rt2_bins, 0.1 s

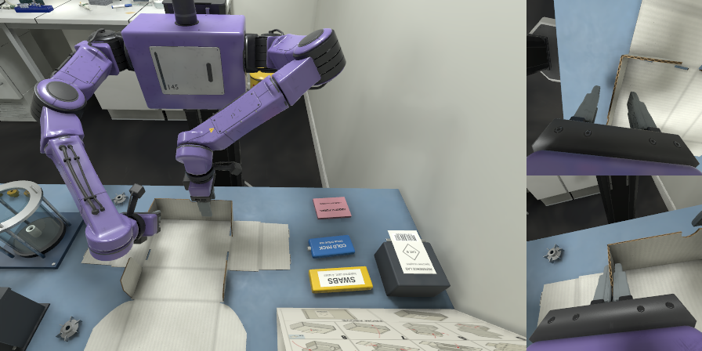R 473 -85 43, -71 1 -70, 2 100 0, 6. L 446 67 65, -1 0 -100, 100 -2 -1, 50. Base. Camera 883 211 655, -68 2 -73, 1 100 2

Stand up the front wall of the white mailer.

0 128 128 128 128 128 128 254 130 129 127 128 126 128 228 128 128 128
